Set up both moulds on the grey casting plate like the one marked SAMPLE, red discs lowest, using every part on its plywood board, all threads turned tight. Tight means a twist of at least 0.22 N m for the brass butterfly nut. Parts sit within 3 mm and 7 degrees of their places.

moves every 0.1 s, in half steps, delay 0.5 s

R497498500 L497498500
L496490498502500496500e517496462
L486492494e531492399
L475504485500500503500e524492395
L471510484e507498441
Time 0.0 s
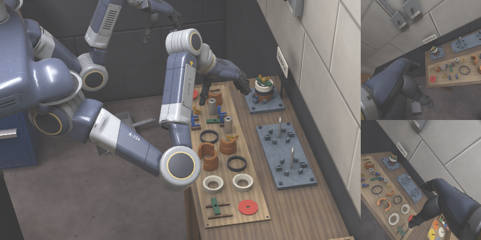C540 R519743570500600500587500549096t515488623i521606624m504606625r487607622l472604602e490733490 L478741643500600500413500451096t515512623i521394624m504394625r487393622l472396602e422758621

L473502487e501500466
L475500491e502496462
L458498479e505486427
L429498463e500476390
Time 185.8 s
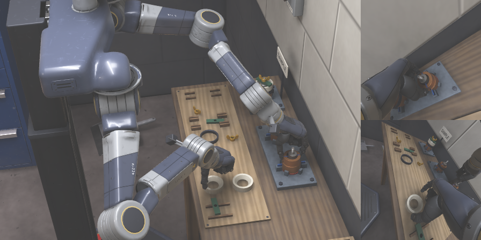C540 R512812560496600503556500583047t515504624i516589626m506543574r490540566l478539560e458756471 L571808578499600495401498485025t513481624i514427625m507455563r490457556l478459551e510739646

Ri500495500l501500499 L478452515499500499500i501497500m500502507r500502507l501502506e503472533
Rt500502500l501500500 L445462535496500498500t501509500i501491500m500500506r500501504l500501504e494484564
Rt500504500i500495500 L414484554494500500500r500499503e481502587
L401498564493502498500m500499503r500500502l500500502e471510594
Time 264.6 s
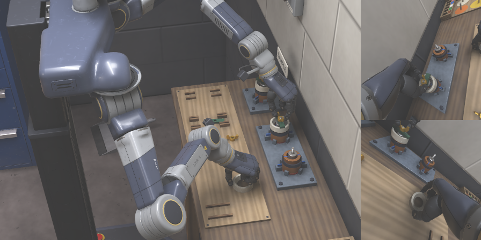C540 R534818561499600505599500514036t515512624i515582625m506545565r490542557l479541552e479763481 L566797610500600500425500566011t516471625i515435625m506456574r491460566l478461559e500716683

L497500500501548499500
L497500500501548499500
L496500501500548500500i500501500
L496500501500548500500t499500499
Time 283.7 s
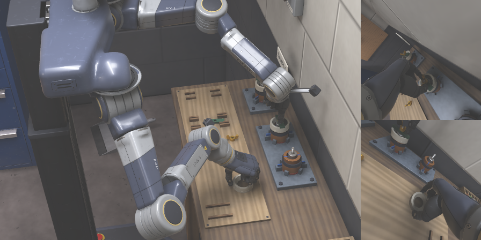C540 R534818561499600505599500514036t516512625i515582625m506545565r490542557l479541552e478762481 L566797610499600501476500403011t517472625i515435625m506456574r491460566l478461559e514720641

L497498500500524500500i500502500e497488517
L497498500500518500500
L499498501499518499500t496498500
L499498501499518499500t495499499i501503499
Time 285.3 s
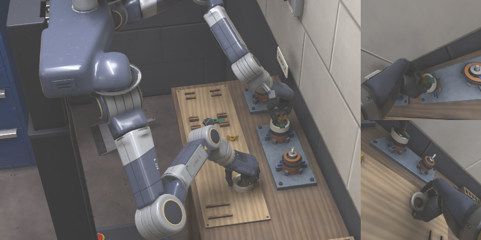C540 R534818561499600505599500514036t515512625i515582625m506545565r490542557l479541552e478763481 L565797610500600501407500462012t516472624i515434626m506456574r491460566l478461559e510711663

L499498499500520500500
L499498499500520500500i501505498e494490511
L499498499499520499500t495497498
L499498499499532499500
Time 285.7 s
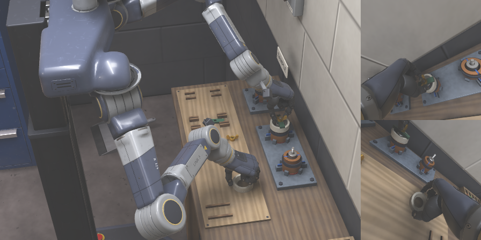C540 R534818561499600505599500514036t515512625i515582625m506545565r490542557l479541552e478762481 L566797610500600501403500474011t515472625i515434626m506456574r491460566l478461559e509710666

L499496499500546500500i501505499
L499496499500554500500t494496499e485490528
L497496497500552500500
L497496497499540499500i501506499
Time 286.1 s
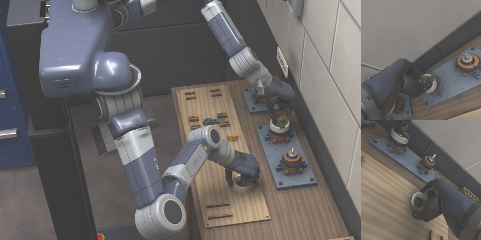C540 R534818561499600505599500514036t515512625i515582625m506545565r490542557l479541552e478763481 L566797610500600501401500488011t515472625i515435625m506456574r491460566l478461559e507709669

L497498497497526500500t492495498
L496498496499520501500
L496496496500520500500t491494498e497492503
L496496496499520499500
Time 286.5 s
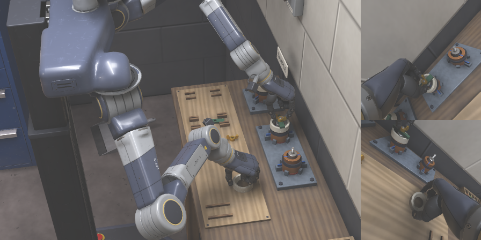C540 R534818561499600505599500514036t515512625i515582625m506545565r490542557l479541552e479763481 L566797610500600502403500523012t517472625i515434625m506456574r491460566l478461559e504707675

L497496494499520499500t490494498
L497498494500518500500i502507498
L496498496500518500500e500498500
L496496496500518500500t489493498
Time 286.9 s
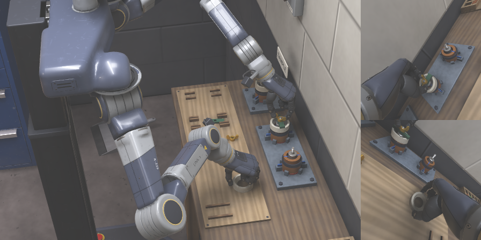C540 R534818561499600505599500514036t515512625i515582625m506545565r490542557l479541552e478763481 L566797610500600501408500538012t517472624i515434626m506456574r491460566l478461559e503706677

L496496496500518500500
L496496496499518501500t488493497i502507498
L497498500500500500500t488492497
Lt487492497
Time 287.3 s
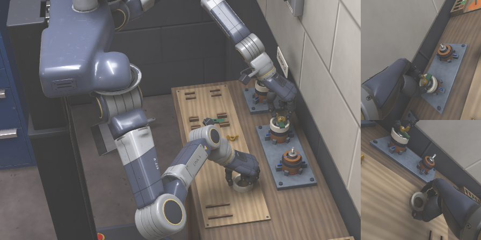C540 R534818561499600505599500514036t515512625i515582625m506545565r490542557l479541552e478762481 L566797610500600501413500550012t517472625i515435625m506456574r491460566l478461559e503706677

Lt487492497i502507498
Lt487492497
hold
Rt501508499i500492499 Lt487494497i502505499
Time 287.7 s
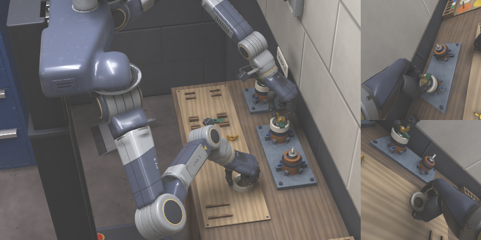C540 R534818561499600505599500514036t515512625i515582625m506545565r490542557l479541552e478762481 L566797610500600501416500555012t517472625i515435625m506456574r491460566l478461559e502706678

Rt502514499i501487499 L496498498500486500500t486494497e501512501
Rt502518498i501482498m500500499 L496500498500464500500t486495497i502504499e504524499
Rl500501499 L497500500500450500500t487495497e504540502
Rt501519497i501482497m500500498r500501499 L499498501500456500500e503544503
L500498503500476500500t493497497i501503499e497556511
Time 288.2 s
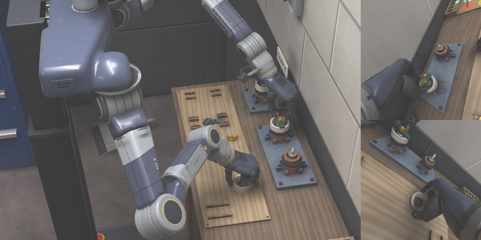C540 R534818561499600505599500514036t516512625i515581625m506545565r490542557l479541552e478762481 L566797610500600501416499554012t517472625i515435625m506456574r491460566l478461559e502706677

Ri502482498 Lt495498498i500502499e487572521
Lt497498499i500501500e481582521
Lt498498500i499500500e480586511
L498498504t500498500e477584505
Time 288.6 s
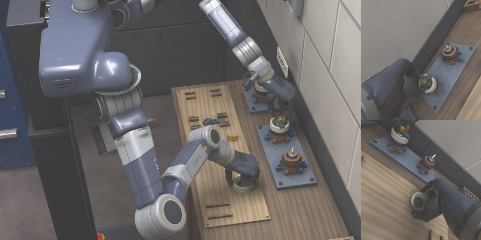C540 R534818561499600505599500514035t516512625i515581625m506545564r490543557l478542551e478762481 L566797610500600501403500525010t509471624i516436625m506456574r491460566l478461559e503713678

Lt500498500i499499500e476584498
Lt501499500i500498501e475582491
Lt501499500i500497501e475580482
Lt501500500e474576475
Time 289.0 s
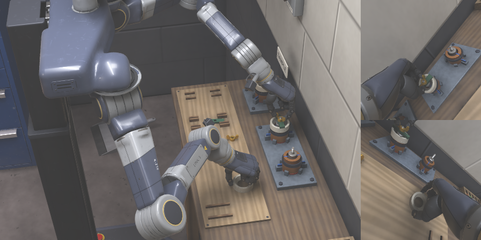C540 R534818561500600505599500514035t516513624i515581626m506545563r490543556l478542551e478762481 L566797610500600501402499522011t509472623i516436625m506456574r491460566l478461559e499730682

Lt501500500e474574470
Lt501500500e474570464
L497500503501496499500t502502500i500498500e477562458
R499496501 L496500501500464500500e491542453
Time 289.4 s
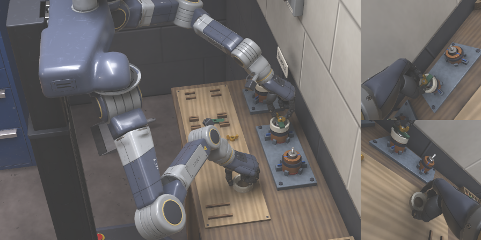C540 R534818561500600505599500514035t516513624i515581626m506545563r490543556l478542551e478762481 L566797610500600501402499522012t512472624i515434626m506456574r491460566l478461559e494748680

R499488501t500518497r500500499 L496498501500434500500t501503501
R506460503 L484486504501460499500
R514428506 L469472510501508499500
R525402512e551474507 L447478525500544500500t501500500
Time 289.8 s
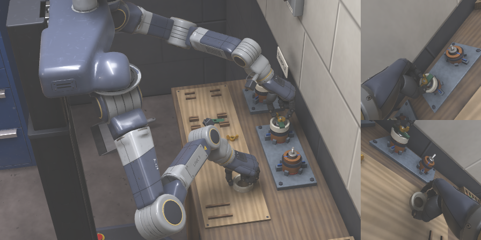C540 R534818561500600505599500514035t516513624i515581626m506545563r490543556l478542551e478763481 L566797610500600501402500521013t513473624i516433626m506456574r491460566l478461559e488763672

R533390518e566464512 L430490533499564499500
R552396523e579460522 L423498538499572499500
R569412529e584460533 L421500536499574499500
R590442536e581464545 L423500535500576500500
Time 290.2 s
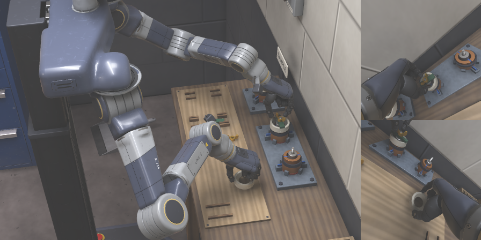C540 R536810561500600505599500514035t516513624i515581626m506545563r490543556l478542551e481761481 L563794611500600502400500498017t514475625i516431626m506456574r491460566l478461559e488766669

R604474540e569472553 L423500535499576501500
R599518538e550492552 L423502535499574501500
R584554531e530508546 L421506533499574501500
R552572517e509522530 L421510533499576501500
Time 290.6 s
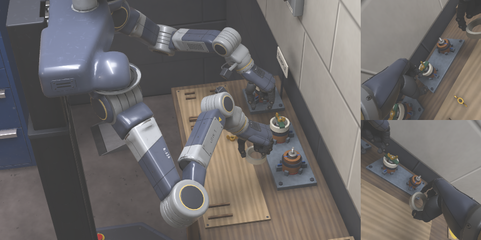C540 R547788566499600505599500514035t516513624i515581626m506545563r490543556l478542551e497753485 L547793619502600501412501547016t515475625i516431626m506456574r491460566l478461559e471770682

R521570505e493528515 L423512535499574501500
R501546499e491520505 L431512529499564501500
R497516497e496508501 L447510523499550501500
L469508513500530503500
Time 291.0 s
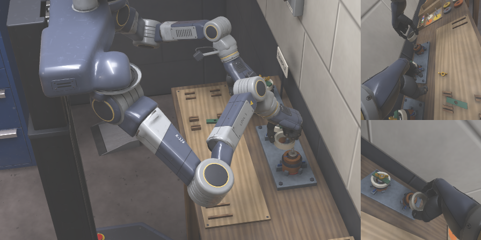C540 R568790574498600505599501514035t516513624i515581626m506545563r490543556l478542551e509750496 L531794626502600500450501587016t515475625i516431626m506456574r491460566l478461559e459768691

hold
hold
L497500500
hold
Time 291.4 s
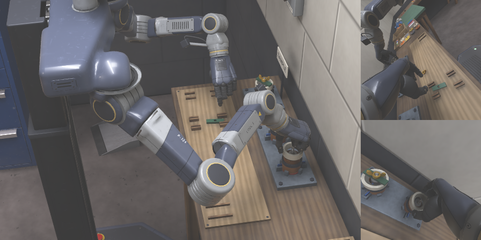C540 R571800575499600505599500514035t516513624i515581626m506545563r490543556l478542551e508754498 L517796633502600498495502600016t515475625i516431626m506456574r491460566l478461559e453766694

hold
R497498500
hold
L499500499
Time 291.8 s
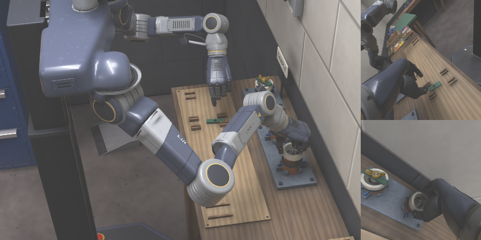C540 R571800575499600505599500514035t516513624i515581626m506545563r490543556l478542551e508754498 L516797633501600498500502600016t515475625i516431626m506456574r491460566l478461559e453766695

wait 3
Lt500503501i499495501
Lt500514502i499484502
Lt500526500i499474500
Lt500531498i500472498
Lt500524496i501479496
Lt500513497
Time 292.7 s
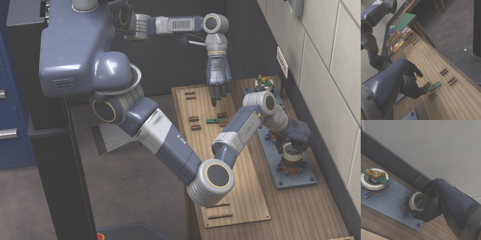C540 R571801575500600505599500514035t516513624i515581626m506545563r490543556l478542551e508754498 L515797633501600498500502600017t515476625i515430626m506456574r491460566l478461559e453766695

hold
hold
hold
hold
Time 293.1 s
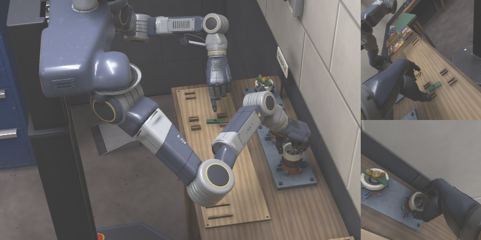C540 R571800575500600505599500514035t516513624i515581626m506545563r490543556l478542551e508754498 L515797633501600498500502600065t515507624i515399625m506456574r491460566l478461559e453766695

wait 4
Rt500518497i502481497
hold
hold
R497500500499500499500 L499534499t500496501i500503501
R497504503496500496500 L499568499t500485502i499516501
R497506503 L497576500501500501500t500483499i499518497
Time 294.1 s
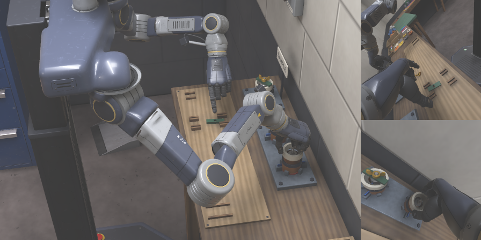C540 R571800575500600505599500514035t516513624i515581626m506545563r490543556l478542551e508754498 L515797633501600498500502600071t515512623i515395624m506456574r491460566l478461559e453766695

R497506500 L497564500503498500500t500486495i500514493
R499506499 L497536500t500489488i501513483e494506494
R499506499 L497510500t501490485i502511487
R497506500 Lt501489488i501510491
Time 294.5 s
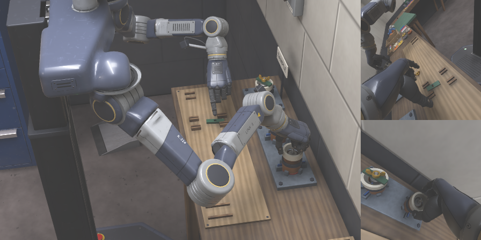C540 R571801575501600504599499514035t515513624i516581626m506545563r490543556l478542551e508754499 L515804633501600498500502600064t515507624i515400625m506456574r491460566l478461559e451769692

R497504500 Lt501487493i501509498
Lt500497498i500500499r500500499
Lt500495498i500504498m500500498r500500498l500500499
Lt500499500i500503500m499500500r499500500l501500500
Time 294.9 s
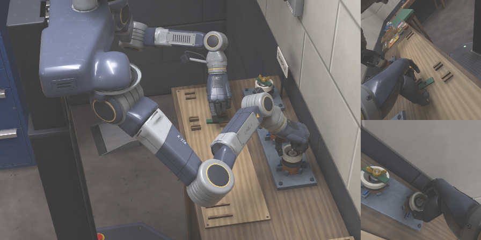C540 R571803575501600503599498514035t515513624i516581626m506545563r490543556l478542551e508755499 L515813633501600499499501600034t516488613i516422610m506456574r491460566l478461559e449771691

hold
Lt501497500m500500501r500500501l500500501
Rt502519498 Li500503499r500500499l500500499
Li500501500r501500500l500500501
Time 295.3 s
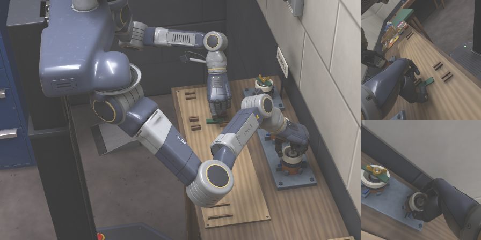C540 R571804575501600503599498514035t515513624i516581626m506545563r490543556l478542551e507755499 L515813633501600499499501600022t516479607i517428607m506456574r491460566l478461559e449771691

Lt500498499i500503499r500500499l500500499
Lt500501500i500499500r500500501l500500501
Lt500501500i500499500
hold
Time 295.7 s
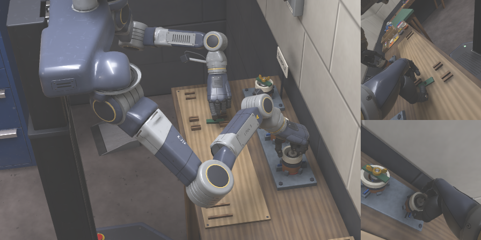C540 R571804575501600503599498514035t515513624i516581626m506545563r490543556l478542551e507755499 L515813633501600499499501600016t517475606i517432608m506456574r490460566l479461559e449771691

hold
Rt501514498i500486498 L500510500
Rt500505500i500495500 L501520499501500501500
Rt500499500i500501500 L499530499
Rt500498500i501502500 L499534499
Rt500497500i501503500 L497530500
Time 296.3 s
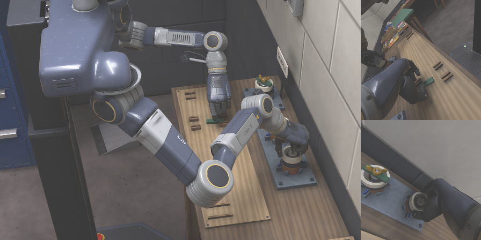C540 R571804575501600503599498514035t516512624i516581626m506545563r490543556l478542551e507755499 L515813633501600499499501600016t517475606i517432607m506456574r490460566l478461560e449771691

R497494497t500496500i500504500 L497520500t500496500i500503500
R493472487500496500500t500495500i500505500m500499505r500498504l500498504 L497510500t500498500i500501500r500500499l500500499
R485448473499492501500t500505500i499496500m500499512r500497510l501497509 L499504499t500496499i500504499m500500498r500500497l501500498
R472446444499484501500t499512500i499489500e473472443 L499502499t500495500i500505500m500500501r500500499l501500500
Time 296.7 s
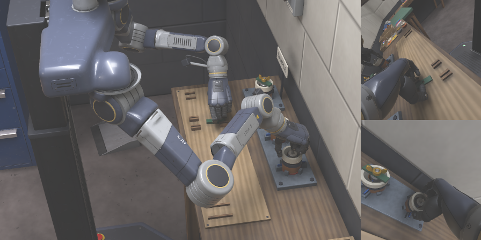C540 R571804575501600503599498514038t516510624i516583626m506545563r490543556l478542551e507755499 L516819633500600500499500600016t517475606i517432607m506456574r490460566l478461560e449773689

R458460418499478501500i499489500e444474418 Lt500491501m500500501r500500501
R452476400499474499500t500510500i500488500e419480412 Lt500494501i500504501m500500501l500500501
R449488397500470500500t500509500i500487500e405478414 Lt500499500i500505500
R449496397499470501500t500509500i500487500 Lt500504499i500502499
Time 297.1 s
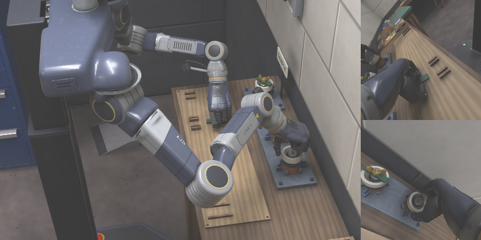C540 R570798573501600503599499517043t516507625i516586626m506543568r490541560l478540555e507753496 L516823633500600500499500600012t517472606i517434607m506456574r490460565l478461559e448774688

R449498397499470501500t500510500i500493500 Lt501500497i501505497m500500498r500499498l500500498
R450500398499470501500t500501499i500496499 L499498501t501495496i501506496m500500497r500500497
R450500401499472501500t501507498i502491497m500500498r500500499l500500499 L499494501t501498499i501503499m500500497l501500497
R458498418497476500500t500500499i500498500m499500500r500500501l500501500e423474474 L499492501t500497499i501504499m500500497r500500497
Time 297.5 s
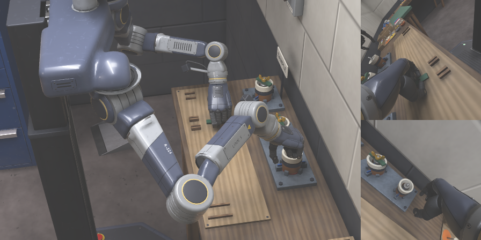C540 R560792553501600502594498535021t515521625i515570626m506543574r490540566l479539560e490748477 L516823633500600500499500600004t517466607i518438608m506456574r490460566l479461560e448774688

R469498438497482500500t501507499i501494499m500500499r500500499l500500499e447478484 L499490501m500500497r500500497l501499497
R484498466500490500500t501511497i501491497m500500497r500500497l501500497 L500488500m500500497r500500497
Rt501515496i502486495r500500497l501500497 L500482497i500505498m500500497r500500497l500500498
Rt499495502i499506502m500500501r500500501l500500501 L512462486500490500500m500500497r500500497l500500498
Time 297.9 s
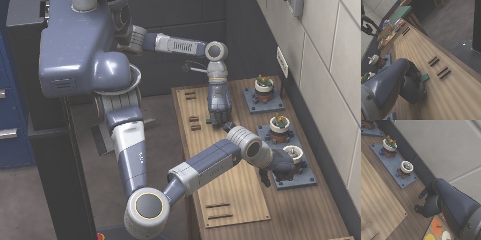C540 R549792531500600501584499555008t515529624i516560625m506544574r490540566l479539560e467743466 L516822633500600500499500600004t518468605i518440607m506456571r490460564l479461558e448774688

Rt499495502i499506502m500500501r500500501l500500501 L525438471500476500500
Rt499494503i498510503m500500502r500500502l500500502 L538420456500464500500m500500497r499499498l500499498e538486505
Rt500498501i499505501m500500502l500500501 L548412446500456500500
Rr500500501 L555414439500450500500t499497498m500499498l500499499
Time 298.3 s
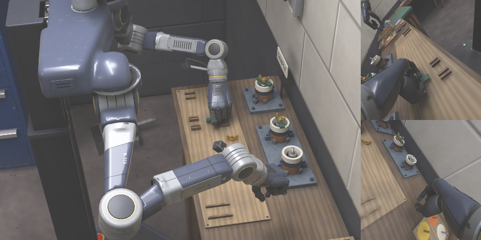C540 R545792522501600501579499562000t516539621i517551622m506544571r490540563l479539557e459740464 L516820633500600500499500600004t518467606i518440608m506456568r490460560l479460555e449773689

R497500500m500500501 L558424434500444500500t499496498i501506497r500499499l500499499
L566440427499438499500t500495497i502507496
L573460420499434499500t500494497i501508496r500499499
L576480417499430499500t501493496i502509495r500499499
